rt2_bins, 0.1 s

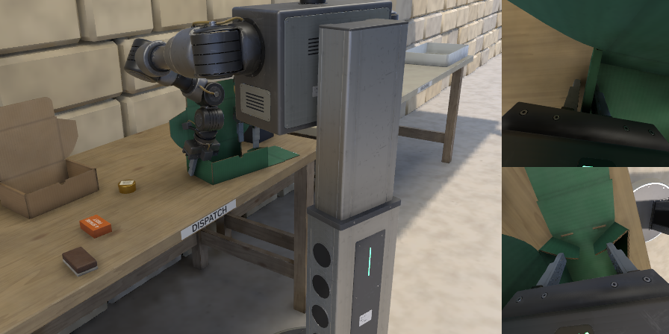R 486 -110 83, 0 1 -100, -100 -3 0, 77. L 503 99 19, 36 11 -93, 2 -99 -11, 20. Base. Camera -861 831 645, 76 -53 -37, -59 -81 -3

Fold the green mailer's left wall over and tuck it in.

0 128 128 128 128 128 128 75 128 126 134 124 127 128 180 128 128 128
